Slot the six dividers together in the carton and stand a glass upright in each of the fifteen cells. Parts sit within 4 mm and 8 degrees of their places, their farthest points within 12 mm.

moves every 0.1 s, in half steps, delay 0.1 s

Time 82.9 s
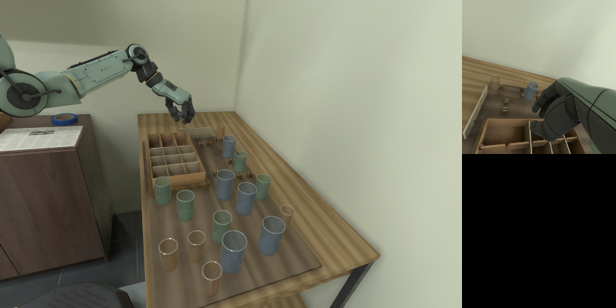C530 R461583464506598518600494496017t519538648i531574650m508574650r487548579e385542377

R504484530496462500500
R504482530498462500500
R506482530498462498500
R506482530498462498500
R506482530498464498500
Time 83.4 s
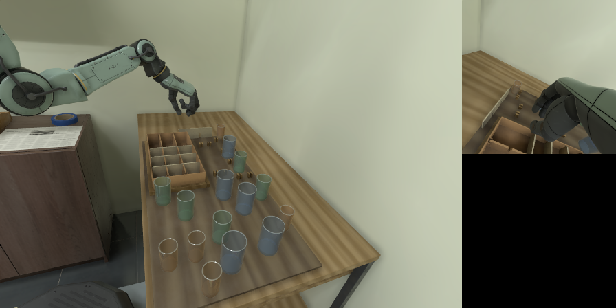C530 R462578472501599516594494532017t519538648i531574650m508574650r487548579e389541379

R504484530498464498500
R504484530498462498500
R504484528498462498500
R506482530498462498500
R506482530498462496500
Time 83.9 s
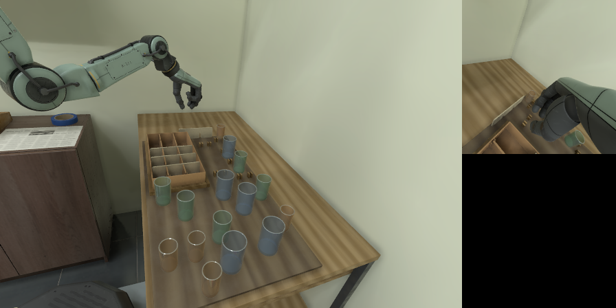C530 R464573480497599513577494563017t519538648i531574650m508574650r487548579e395538384

R504484530498462496500
R504484530500462498500
R504482530500462498500
R504482530498462496500
R504484530498462496500
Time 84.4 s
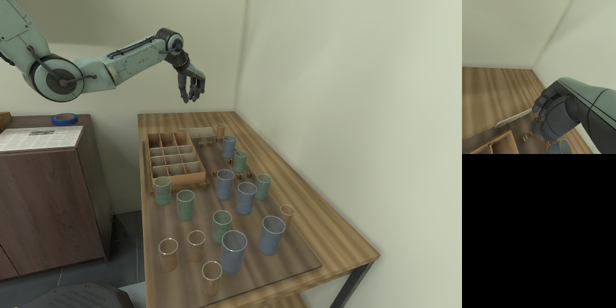C530 R465569489496599510549493587017t519538648i531574650m508574650r487548579e403533391

R506484530500462498500
R504484528500462498500
R504482528502464496500
R504484528502464496500
R504484528500464498500
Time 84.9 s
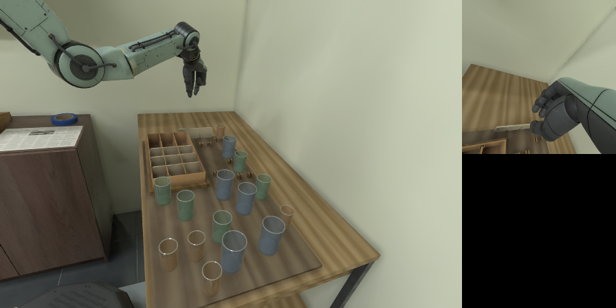C530 R466564497497600508515492599017t519538648i531574650m508574650r487548579e413526400

R504486528500466498500
R504488526502466498500
R504488526502468496500
R504490524502470496500
R502494520500474498500
